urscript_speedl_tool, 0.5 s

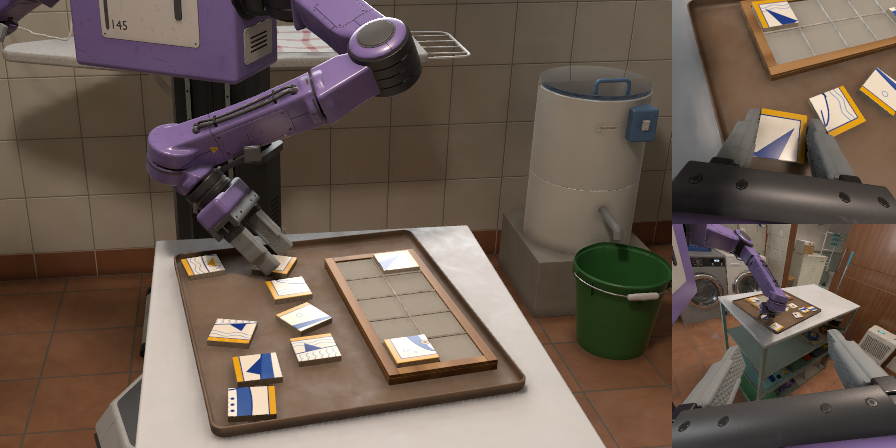R -585 338 1476, 80 23 -56, -47 -34 -81, 94. L -86 615 1214, 70 69 -18, -25 0 -97, 54. Camera 643, 0 42 91, 100 -1 0

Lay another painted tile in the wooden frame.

speedl(in_tool([0.000, 0.000, 0.000, 0.00, 0.00, 0.00]), a=5) # right
rq_move(0) # right
speedl(in_tool([0.062, 0.003, -0.015, -0.46, 0.00, 0.44]), a=5) # left
rq_move(130) # left
